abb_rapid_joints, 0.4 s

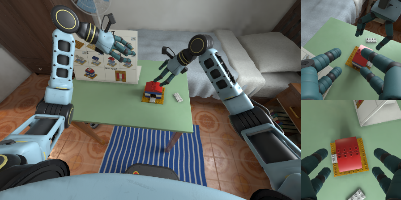R joints 56 15 -40 84 68 -89 58, 551 6 875, 11 57 -81, 98 -19 0, 74, tips 19 -45 131, 19 45 130, -19 46 131, -19 -45 130. L joints 47 28 -9 100 73 -97 64, 555 155 985, 35 -68 -64, -89 -46 0, 31, tips 19 24 131, 19 -23 131, -19 -24 131, -19 24 131. Torso joints 571. Base. Camera 126 9 1261, 57 7 -82, 12 -99 0
T_ROB_R: MoveAbsJ [55.9,15.2,-39.9,84.0,67.6,-88.9,58.0], vmax, fine, tool0;
T_ROB_R: g_MoveTo 73.7;
T_ROB_R: Set_thumb [18.6,-45.0,130.8];
T_ROB_R: Set_index [18.6,44.9,129.9];
T_ROB_R: Set_middle [-18.6,46.3,130.9];
T_ROB_R: Set_ring [-18.6,-44.9,130.0];
T_ROB_L: MoveAbsJ [46.5,27.6,-9.3,100.0,73.3,-97.1,63.5], vmax, fine, tool0;
T_ROB_L: g_MoveTo 31.1;
T_ROB_L: Set_thumb [18.6,23.9,131.2];
T_ROB_L: Set_index [18.6,-23.4,130.8];
T_ROB_L: Set_middle [-18.6,-24.1,131.0];
T_ROB_L: Set_ring [-18.6,24.3,131.3];
Set_torso [570.8];
Set_base [0.0,0.0,0.0];

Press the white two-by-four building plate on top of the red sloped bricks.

T_ROB_R: MoveAbsJ [49.9,20.9,-39.9,94.3,57.8,-87.1,76.5], vmax, fine, tool0;
T_ROB_R: g_MoveTo 47.4;
T_ROB_R: Set_thumb [18.6,-34.9,120.9];
T_ROB_R: Set_index [18.6,33.7,119.8];
T_ROB_R: Set_middle [-18.6,34.4,122.0];
T_ROB_R: Set_ring [-18.6,-33.7,119.8];
T_ROB_L: g_MoveTo 31.6;
T_ROB_L: Set_thumb [18.6,24.2,130.6];
T_ROB_L: Set_index [18.6,-23.8,130.9];
T_ROB_L: Set_middle [-18.6,-24.0,131.1];
T_ROB_L: Set_ring [-18.6,24.2,131.3];
